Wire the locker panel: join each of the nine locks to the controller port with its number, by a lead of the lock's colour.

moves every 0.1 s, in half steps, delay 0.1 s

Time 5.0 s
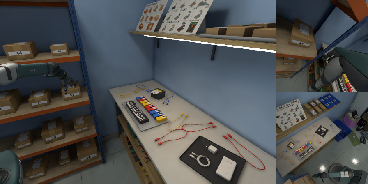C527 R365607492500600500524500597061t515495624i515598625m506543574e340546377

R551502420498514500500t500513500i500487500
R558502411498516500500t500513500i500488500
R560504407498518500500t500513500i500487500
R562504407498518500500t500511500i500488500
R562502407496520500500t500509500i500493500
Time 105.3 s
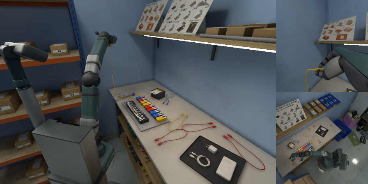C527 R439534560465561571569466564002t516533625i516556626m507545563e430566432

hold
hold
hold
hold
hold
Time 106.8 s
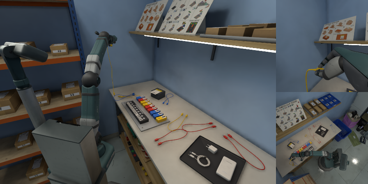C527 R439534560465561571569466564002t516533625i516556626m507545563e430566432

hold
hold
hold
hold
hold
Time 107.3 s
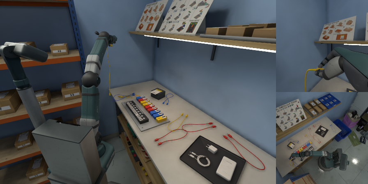C527 R439534560465561571569466564002t516533625i516556626m507545563e430566432

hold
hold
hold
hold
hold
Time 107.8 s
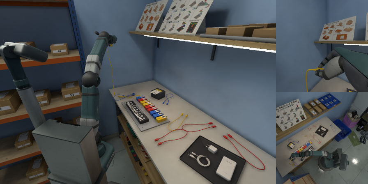C527 R439534560465561571569466564002t516533625i516556626m507545563e430566432

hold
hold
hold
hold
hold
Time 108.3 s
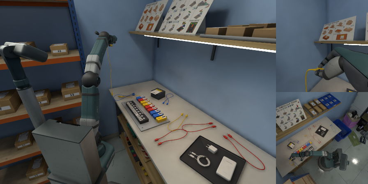C527 R439534560465561571569466564002t516533625i516556626m507545563e430566432

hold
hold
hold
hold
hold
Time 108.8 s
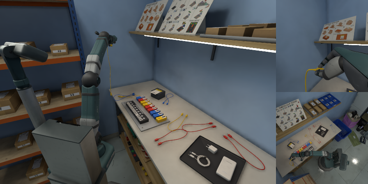C527 R439534560465561571569466564002t516533625i516556626m507545563e430566432

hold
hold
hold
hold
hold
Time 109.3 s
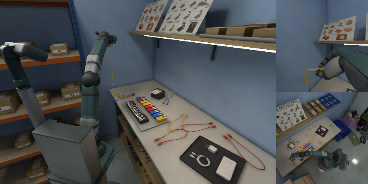C527 R439534560465561571569466564002t516533625i516556626m507545563e430566432

R500496500
R500486500e499486498
R500472500e500466496
R502456499e500458500
R502446499e502462511
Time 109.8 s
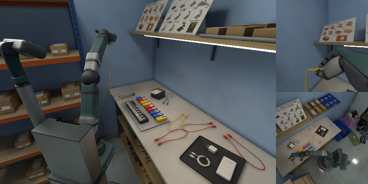C527 R439529560465561571569465564002t516533625i516556626m507545563e430563432

R501450502e501462509
R500456500e500458500
R499456498e501458497
R500456500e499458498
R500462500e498454494
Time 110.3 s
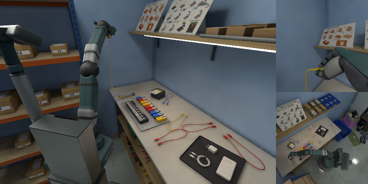C527 R439516560465561571569465564002t516533625i516556626m507545563e430552434

R502474499e498454485
R501486497e498474489
hold
hold
R501500502
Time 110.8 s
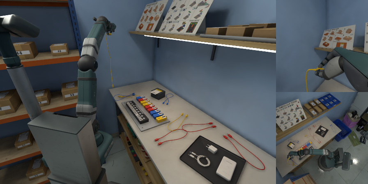C527 R439512560465561571569466564002t516533625i516556626m507545563e430544432

hold
hold
hold
hold
hold
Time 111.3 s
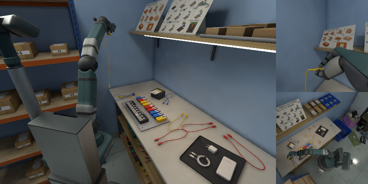C527 R439512560465561571569466564002t516533625i516556626m507545563e430544432

R504500495500502500500
R510502489501502502500
R522504479501504502500
R532506468501508502500
R544508458501510502500
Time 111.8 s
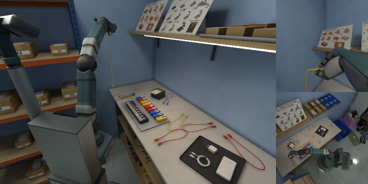C527 R443512557466561572571466562002t516533625i516556626m507545563e430542428

R555512449501512502500
R564514441501516502500
R570514435502518503500
R573516433502520503500
R575516431502520503500
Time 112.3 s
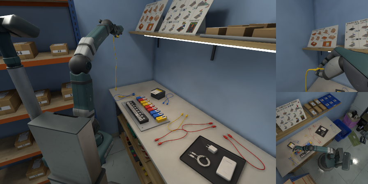C527 R459516542475558578579467551002t516533625i516556626m507545563e429539411

R575516431499520503500
R575516431499520503500
R575516431502522503500
R575516431504522502500
R575516431501522502500
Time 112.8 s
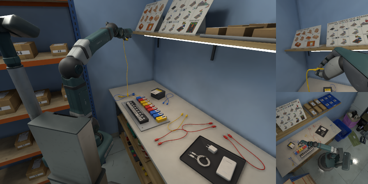C527 R479520524488555582589468534002t516533625i516556626m507545563e424538398

R574516434501522502500
R577516438502522503500
R577516442504522502500
R578518448503522501500
R579518453503522501500
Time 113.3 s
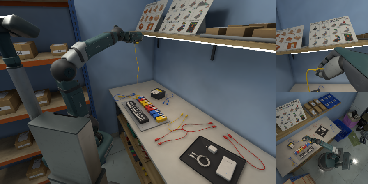C527 R496524509503553585594470516002t516533625i516556626m507545563e419539392

R578518458503520501500
R575518462503520501500
R576518466506518501500
R575518472504516500500
R575518476504516500500
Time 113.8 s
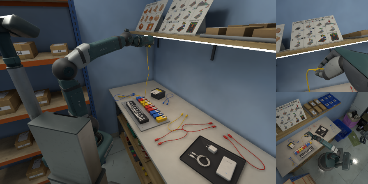C527 R519530498519550585595470496002t516533625i516556626m507545563e419538394

R573518480504514500500
R572518483504512500500
R571518486504512500500
R570518487504512500500
R568518488504510500500
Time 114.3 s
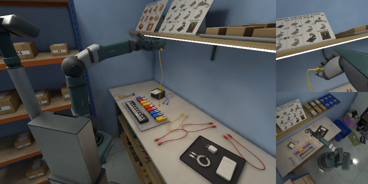C527 R537534494528547584594471485002t516533625i516556626m507545563e426538401

R566518492504510500500
R565520494504508500500
R564518500503506498500
R559518503502506499500
R557518504
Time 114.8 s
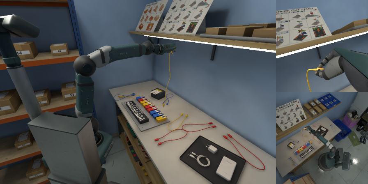C527 R556540493535544583593471476002t516533625i516556626m507545563e436539407

R555520508500504500500
R551520510
R550520511502502499500
R550518511502502499500
R551518513
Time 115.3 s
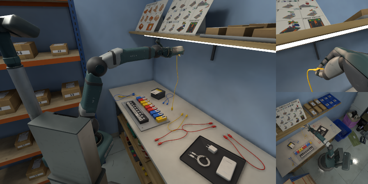C527 R571545496537543582592471474002t516533625i516556626m507545563e448542414

R549518514500502500500
R548518512
R546520513502502499500
R544524513
R531532511
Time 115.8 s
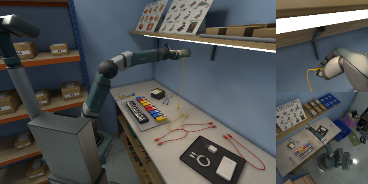C527 R584550500539543581592471472002t516533625i516556626m507545563e460547420

R515540509500500500500
R494544509498498501500
R474546512498496501500
R450542515495494503500
R431538518492492505500
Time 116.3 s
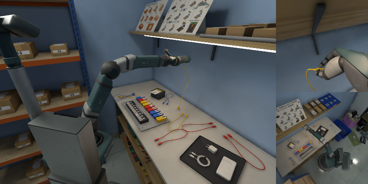C527 R584561503537544582592471473002t516533625i516556626m507545563e462549422

R423536520492490505500
R421536524492490505500
R421538524490488506500
R421538524490488506500
R420542522490488506500
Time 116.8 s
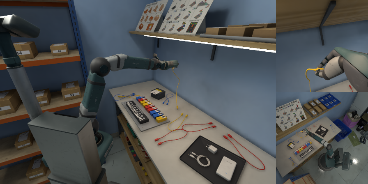C527 R562573508527553581596474485002t516533625i516556626m507545563e451543418

R420544522490488506500
R419548525492486505500
R419552525492486505500
R418556523490486506500
R420560522490486506500
